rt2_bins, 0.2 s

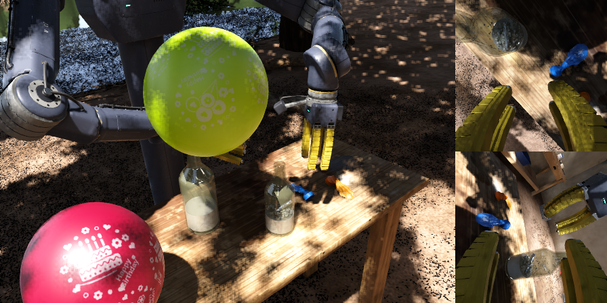R 474 11 161, 76 59 -27, 52 -30 80, 82. L 644 89 160, 3 -14 -99, -77 62 -11, 47. Camera 1089 -509 616, -69 52 -49, 64 77 -8

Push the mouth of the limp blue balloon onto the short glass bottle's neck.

0 128 128 128 128 128 128 66 128 132 119 141 111 91 149
